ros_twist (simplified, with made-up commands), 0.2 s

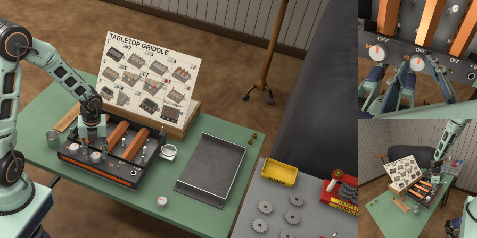R 346 -112 100, 0 0 -100, 49 -87 0, 48. Base. Camera -466 -659 1241, 69 20 -70, 35 -93 8

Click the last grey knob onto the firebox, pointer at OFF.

twist: {linear: {x: -0.001, y: -0.002, z: 0.043}, angular: {x: 0.00, y: 0.00, z: 0.00}}
gripper: {position: 0.048}
cmd_vel: {linear: {x: 0.000, y: 0.000}, angular: {z: 0.00}}
